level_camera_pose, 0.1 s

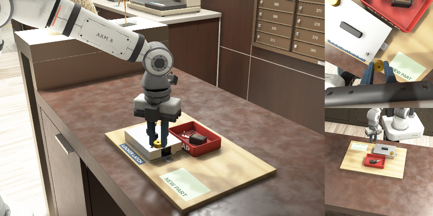R -20 470 848, 0 100 0, 93 0 -37, 22. Camera 560, -1 40 91, 100 2 0
R495618462500600500593500463022

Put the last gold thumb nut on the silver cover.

R492616467500600500600500509000
